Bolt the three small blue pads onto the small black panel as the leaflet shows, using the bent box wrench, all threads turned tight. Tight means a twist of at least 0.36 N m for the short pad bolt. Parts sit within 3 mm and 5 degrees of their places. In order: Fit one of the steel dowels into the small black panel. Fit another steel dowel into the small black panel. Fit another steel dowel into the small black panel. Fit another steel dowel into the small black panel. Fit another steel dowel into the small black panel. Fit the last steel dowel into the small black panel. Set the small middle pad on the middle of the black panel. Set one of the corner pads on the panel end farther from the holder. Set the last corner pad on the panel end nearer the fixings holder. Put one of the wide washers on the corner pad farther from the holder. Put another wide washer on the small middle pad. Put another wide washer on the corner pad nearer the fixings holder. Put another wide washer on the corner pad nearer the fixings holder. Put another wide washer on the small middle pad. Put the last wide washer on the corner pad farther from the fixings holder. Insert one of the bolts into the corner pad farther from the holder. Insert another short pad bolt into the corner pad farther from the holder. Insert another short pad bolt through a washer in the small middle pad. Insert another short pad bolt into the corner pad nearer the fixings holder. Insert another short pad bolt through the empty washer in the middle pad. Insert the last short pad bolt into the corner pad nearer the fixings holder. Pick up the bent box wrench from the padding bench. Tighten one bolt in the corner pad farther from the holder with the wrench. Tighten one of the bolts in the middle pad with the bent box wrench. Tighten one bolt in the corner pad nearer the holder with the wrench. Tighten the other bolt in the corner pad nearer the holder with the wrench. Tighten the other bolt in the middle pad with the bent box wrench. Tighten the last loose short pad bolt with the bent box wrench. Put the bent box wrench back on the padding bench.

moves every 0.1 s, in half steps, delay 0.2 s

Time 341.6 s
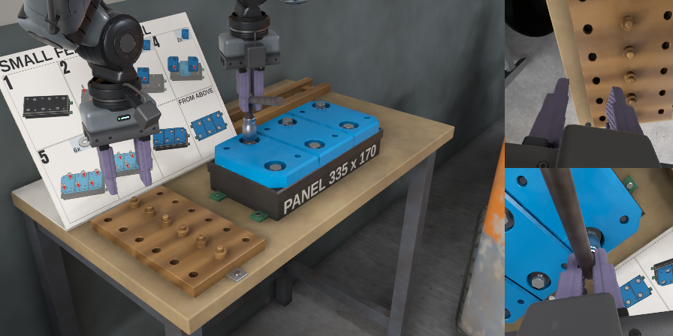C529 R500594479498600500403498475013e588525501 L453602423500600500589500546040e465499354

R581490572498528518500e623466489
R570498563499524517500e603464475
R554506546500518511500e570472478
R526504528500510506500e534484490
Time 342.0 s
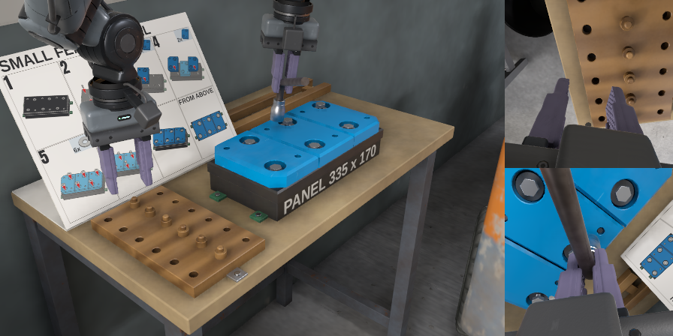C529 R517592493486599499401486494013e613519499 L454603423500600500589500546040e465499354

hold
R499500499
hold
hold
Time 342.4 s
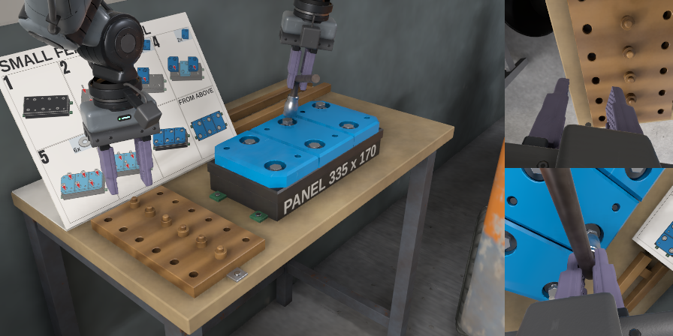C529 R520593497483599500401483498013e617516499 L454603423500600500589500546040e466499354

hold
R499504499497502500500
R500510497
R500510497499502501500
R500506500
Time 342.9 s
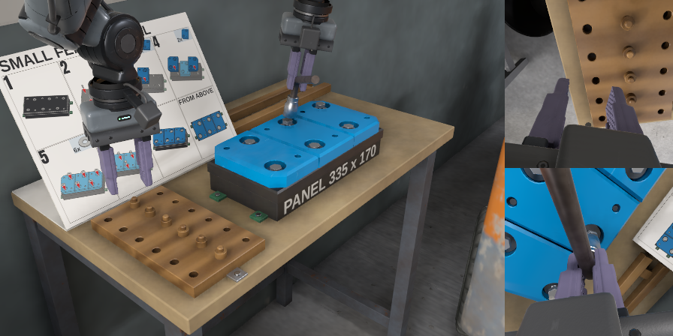C529 R520594497483599500401483499013e617517497 L454603423500600500589500546040e466499354

R497502500
R494500500
R493500501
R492500500499500499500
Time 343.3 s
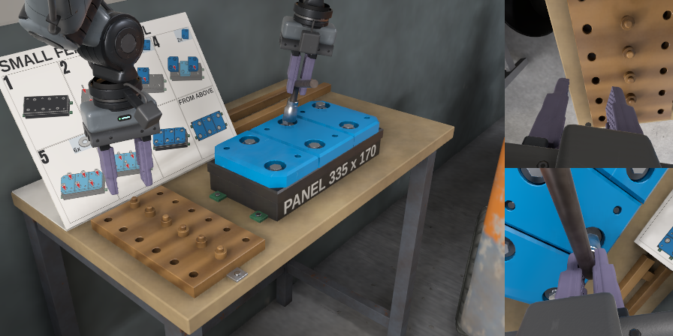C529 R520595497483599500401483500013e616517497 L454603423500600500589500546040e466499354

R492500500499500490500
R489498500499500482500
R487498498499500479500
R490498498499500482500
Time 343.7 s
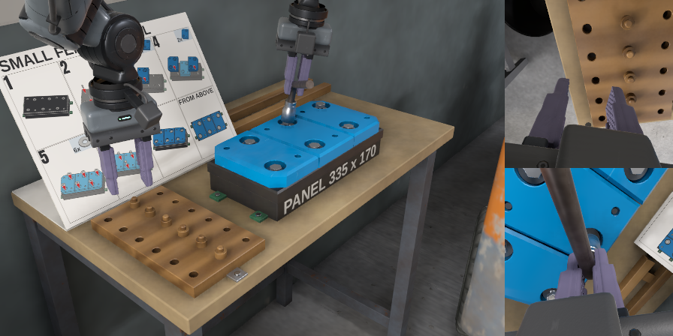C529 R518596497488599499401488499013e611519497 L454603423500600500589500546040e466499354

R494502500498500489500
R499504499
hold
hold
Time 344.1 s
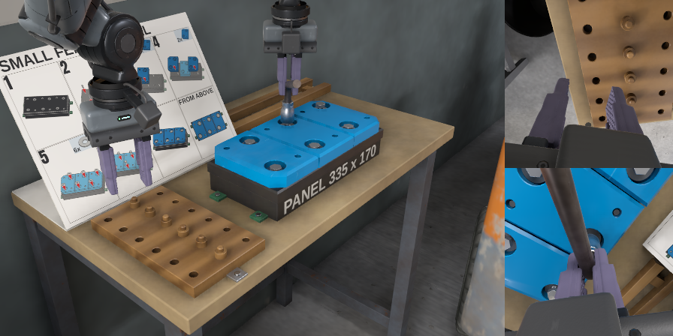C529 R516596497500600499400500500013e605522498 L454603423500600500589500546040e466499354

hold
R499502496503500500500
R499506493507500499500
R499508493508498500500
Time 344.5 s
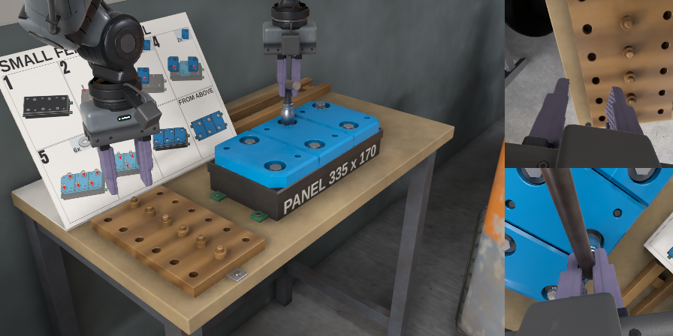C529 R516596497500600500400500500013e605522500 L454603423500600500589500546040e466499354

R500508494508500500515
R502506496
R500502497500500500500
hold
